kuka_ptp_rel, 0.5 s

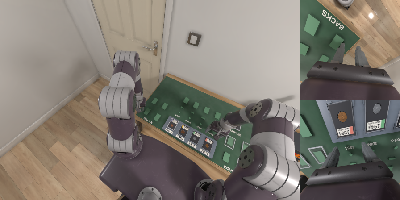R joints 1 38 39 84 2 18 -2, 440 -194 864, 0 1 -100, 2 100 1, 70. L joints 28 22 52 96 1 10 -1, 333 331 882, 1 0 -100, -46 89 0, 34. Torso joints 786. Base. Head 31 56. Camera 3 38 1650, 47 29 -83, 52 -85 0

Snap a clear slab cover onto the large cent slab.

R: PTP_REL {A1 14.55, A2 8.35, A3 -4.89, A4 -9.74, A5 -0.07, A6 6.30, A7 -14.47}
L: PTP_REL {A1 0.05, A2 0.01, A3 0.01, A4 -0.01, A5 0.09, A6 0.00, A7 -0.14}
